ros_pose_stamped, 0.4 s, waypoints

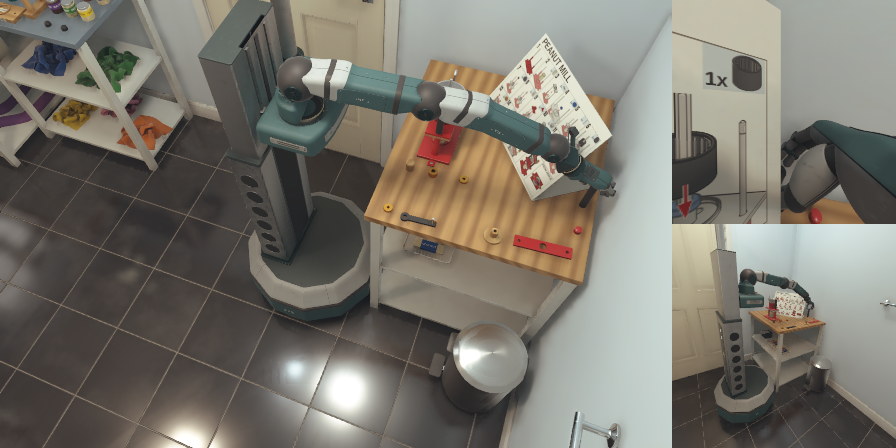R 889 150 866, 21 36 -91, 95 -30 10, 40, tips 15 19 125, 24 75 125, 7 74 126. Base. Camera 576 -885 2125, -23 45 -86, 93 37 -6
pose: {position: {x: 0.8889, y: 0.1504, z: 0.8656}, orientation: {x: -0.781, y: -0.587, z: -0.196, w: 0.081}}
gripper: {position: 0.0403}
thumb: {thumb_x: 0.0147, thumb_y: 0.0192, thumb_z: 0.1247}
index: {index_x: 0.0238, index_y: 0.0746, index_z: 0.1254}
middle: {middle_x: 0.0067, middle_y: 0.0745, middle_z: 0.1255}
base: {forward: 0.0000, left: 0.0000, turn_left: 0.000}

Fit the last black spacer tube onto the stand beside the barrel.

pose: {position: {x: 0.8893, y: 0.1505, z: 0.8653}, orientation: {x: -0.781, y: -0.587, z: -0.198, w: 0.079}}
gripper: {position: 0.0299}
thumb: {thumb_x: 0.0147, thumb_y: 0.0252, thumb_z: 0.1247}
index: {index_x: 0.0238, index_y: 0.0696, index_z: 0.1253}
middle: {middle_x: 0.0067, middle_y: 0.0685, middle_z: 0.1255}
